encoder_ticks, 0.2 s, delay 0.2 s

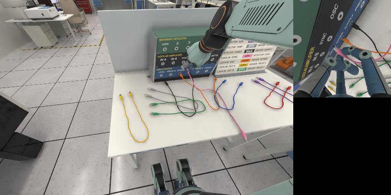R joints 14 -9 97 13 48 161, 521 -77 1000, 52 0 -85, -85 0 -52, 18, tips 0 29 108, 11 1 143, -10 -1 142. Torso joints 36. Base. Head -9 49. Camera 96 198 1276, 65 -10 -75, -15 -99 0
2205,1943,3154,2197,2594,3882,18,0,29,108,11,1,143,-10,-1,142,36,0,0,2048,1950,2603

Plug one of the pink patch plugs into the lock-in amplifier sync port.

2203,1966,3130,2181,2610,3897,3,0,29,109,-6,-1,134,6,-1,134,36,0,0,2048,1948,2603
